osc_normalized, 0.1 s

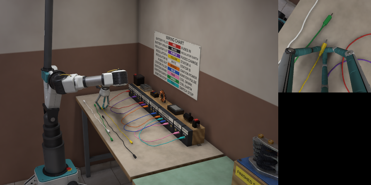R 418 14 12, 1 36 -93, 100 -5 -1, 4, tips 0 -18 198, 5 1 200, -2 2 198. Base. Camera -429 -2183 997, 44 83 -34, 88 -47 0

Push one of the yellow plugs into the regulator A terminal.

[0.038, -0.007, 0.076, 0.001, 0.003, -0.097, 0.64, 0.000, -0.024, 0.017, 0.025, 0.014, 0.023, -0.027, 0.016, 0.022, 0.000, 0.000, 0.000]
